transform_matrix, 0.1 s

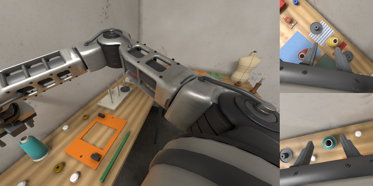R 539 18 930, 48 13 -87, 26 -96 0, 66. L 366 356 1003, 33 33 -88, 70 -71 0, 42. Base. Head -52 36. Camera 94 -69 1242, 50 -64 -59, -79 -62 0
right matrix: 0.835 0.263 0.483 0.539 0.226 -0.965 0.135 0.018 0.501 -0.003 -0.865 0.930; gripper: 0.066
left matrix: 0.627 0.705 0.331 0.366 0.621 -0.709 0.333 0.356 0.470 -0.004 -0.883 1.003; gripper: 0.042
base: 0.000 0.000 0.000
head: -0.908 0.629

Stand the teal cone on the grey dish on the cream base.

right matrix: 0.835 0.263 0.483 0.542 0.226 -0.965 0.135 0.016 0.502 -0.004 -0.865 0.917
